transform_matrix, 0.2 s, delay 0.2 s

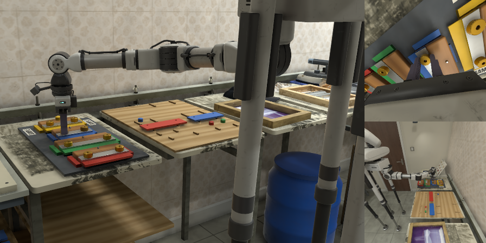R 809 319 47, 0 0 -100, 95 -32 0, 25. Base. Camera -467 753 478, 78 -56 -29, -58 -82 3
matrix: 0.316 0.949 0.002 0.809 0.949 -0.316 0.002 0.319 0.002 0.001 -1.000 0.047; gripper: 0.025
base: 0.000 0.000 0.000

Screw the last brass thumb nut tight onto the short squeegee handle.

matrix: 0.944 0.331 0.002 0.809 0.331 -0.944 0.000 0.319 0.002 0.000 -1.000 0.047; gripper: 0.000
